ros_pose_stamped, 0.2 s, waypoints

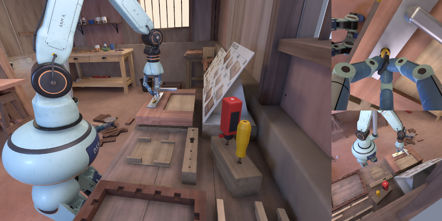R 330 199 130, -4 2 -100, 97 -23 -5, 2, tips 0 -13 147, 6 3 146, -6 3 146. Base. Camera 333 -657 417, 5 91 -42, 100 -8 -6
pose: {position: {x: 0.3296, y: 0.1994, z: 0.1299}, orientation: {x: -0.785, y: -0.620, z: 0.009, w: 0.022}}
gripper: {position: 0.0019}
thumb: {thumb_x: 0.0000, thumb_y: -0.0131, thumb_z: 0.1473}
index: {index_x: 0.0060, index_y: 0.0034, index_z: 0.1457}
middle: {middle_x: -0.0060, middle_y: 0.0031, middle_z: 0.1464}
base: {forward: 0.0000, left: 0.0000, turn_left: 0.000}

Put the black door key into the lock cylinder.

pose: {position: {x: 0.3297, y: 0.1995, z: 0.1281}, orientation: {x: -0.785, y: -0.619, z: 0.009, w: 0.022}}
gripper: {position: 0.0000}
thumb: {thumb_x: -0.0010, thumb_y: 0.0039, thumb_z: 0.1383}
index: {index_x: -0.0027, index_y: -0.0095, index_z: 0.1376}
middle: {middle_x: 0.0020, middle_y: -0.0088, middle_z: 0.1384}
